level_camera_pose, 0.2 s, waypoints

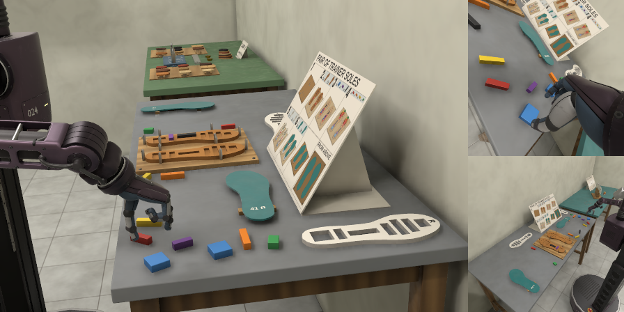R -166 431 828, 0 100 0, 85 0 52, 32, tips 13 9 105, 12 69 105, 5 37 62, -8 34 56, -18 32 50. Base. Camera 502, -2 34 94, 100 5 0
R459608457500600500585500552032t500500500i500500500m500500500r500500500l500500500 B500500500

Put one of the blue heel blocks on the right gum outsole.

R458612458500600500585500552031t500499500
